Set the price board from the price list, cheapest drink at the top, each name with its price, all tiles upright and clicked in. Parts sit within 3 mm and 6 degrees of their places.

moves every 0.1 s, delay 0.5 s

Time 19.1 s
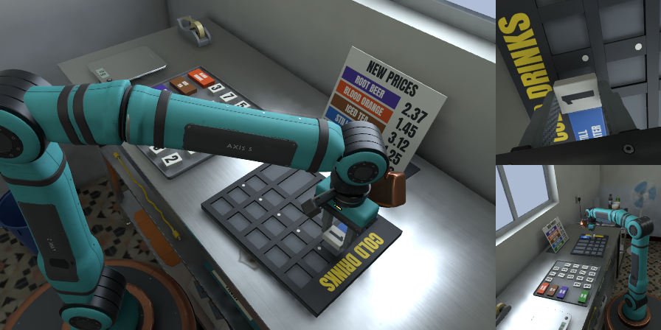C545 R550675371500600500432500574043

R498515500
R498516500
R498514500
R498507500
R498499500
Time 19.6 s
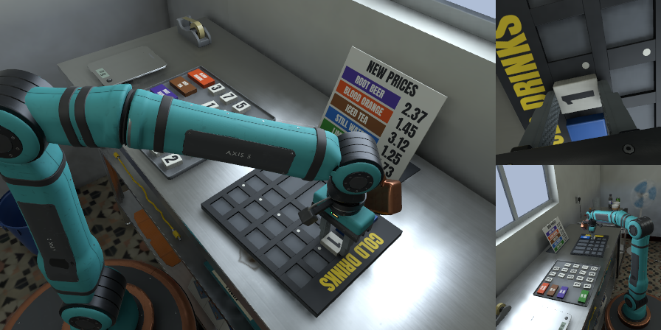C545 R550679370500600500433500574043

R498497500
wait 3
R498497500500500500510
R498497500500500500507
hold
hold
R499495500
R499488500
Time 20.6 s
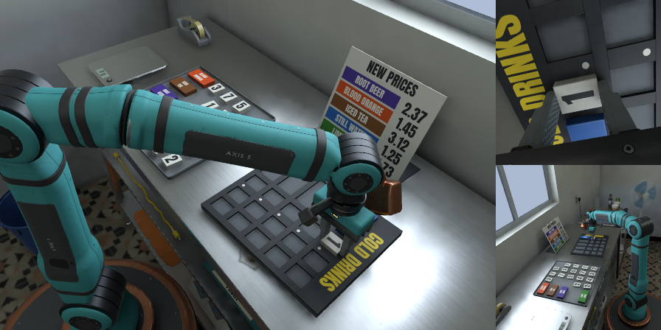C545 R550679370500600500433500574043

R497480501
R494474503500498500500
R485474509500494500500
R472479518500488500500
R457485529500482500500
